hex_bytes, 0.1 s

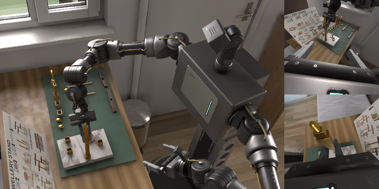R -127 1287 821, 25 70 -67, -93 0 -36, 17. L 160 1146 670, -69 46 56, 67 13 73, 110. Base. Camera 1503, 7 76 65, 100 -9 0

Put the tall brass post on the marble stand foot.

7C8800838800800800FFF800800800800800800000800800800
